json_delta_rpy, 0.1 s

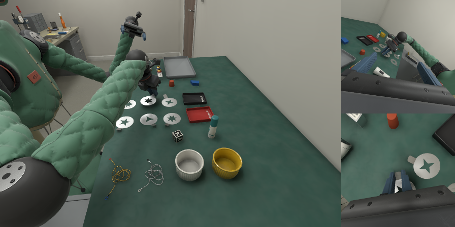R 680 -187 34, 29 29 -91, 71 -70 0, 17. L 645 135 225, -2 -100 -9, -93 -1 38, 110. Camera 589 -881 471, 19 75 -63, 97 -26 -1

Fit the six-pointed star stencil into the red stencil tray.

{"right": {"position": {"x": 8.2, "y": -8.1, "z": 15.1}, "rotation": {"roll": 0.0, "pitch": 0.1, "yaw": -3.3}, "grip": 0.00}}
